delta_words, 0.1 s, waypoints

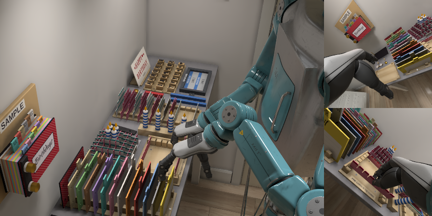R 99 949 1099, -9 100 3, -98 -10 19, 0, tips 15 41 124, 23 54 125, 6 53 125. L 87 749 777, 0 100 0, 100 0 0, 96, tips 15 12 123, 21 -106 124, 4 -106 125. Base. Camera 1016, 2 57 82, 100 -3 0

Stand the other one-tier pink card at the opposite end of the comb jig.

R right 1 down 7 near 1 tipleft 1 open 1t501509497i500497499m500495498 B500501500
